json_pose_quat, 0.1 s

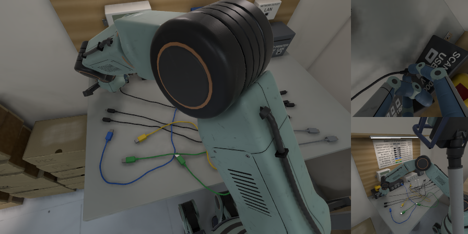R 581 286 883, 53 -5 -85, 85 -7 53, 18, tips 0 28 102, 11 -1 143, -12 1 144. Base. Head -15 56. Camera 55 192 1371, 54 -14 -83, -26 -97 0
{"arm": {"position": [0.581, 0.286, 0.883], "rotation": [0.204, 0.708, 0.651, 0.185], "gripper": 0.018, "thumb": [0.000, 0.028, 0.102], "index": [0.011, -0.001, 0.143], "middle": [-0.012, 0.001, 0.144]}, "base": [0.000, 0.000, 0.000], "head": [-0.259, 0.976]}

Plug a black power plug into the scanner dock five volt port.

{"arm": {"rotation": [0.206, 0.710, 0.646, 0.190], "gripper": 0.014, "index": [-0.009, -0.002, 0.132], "middle": [0.008, -0.002, 0.134]}}
